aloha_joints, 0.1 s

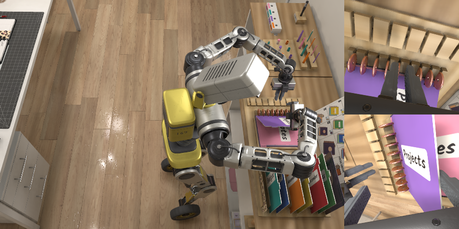R joints 100 26 -112 89 -67 45 63, 496 -7 968, 9 49 -86, -17 -85 -50, 106. L joints 86 33 -103 74 -75 68 116, 523 149 893, -5 -25 -97, 98 -18 0, 12. Torso joints 437. Base. Camera -236 -669 2310, 11 50 -86, 98 -19 1
[1.503, 0.577, -1.789, 1.286, -1.316, 1.187, 2.027, 0.11, 1.745, 0.461, -1.956, 1.562, -1.161, 0.784, 1.107, 0.97, 0.437, 0.000, 0.000, 0.000]

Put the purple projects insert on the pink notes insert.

[1.503, 0.576, -1.789, 1.285, -1.316, 1.188, 2.027, 0.11, 1.723, 0.475, -1.968, 1.567, -1.176, 0.764, 1.095, 0.97, 0.437, 0.000, 0.000, 0.000]
